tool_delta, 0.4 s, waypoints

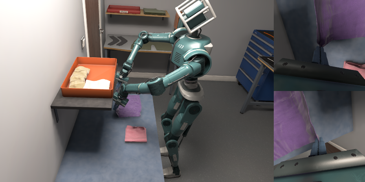R -113 926 1407, -37 92 -12, -93 -37 3, 2. L -106 927 1133, -38 92 8, 87 38 -30, 2. Base. Camera 1028, 3 56 83, 100 -6 0

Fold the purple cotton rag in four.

R500502503500500500498 L499498503500500500498 B500500500
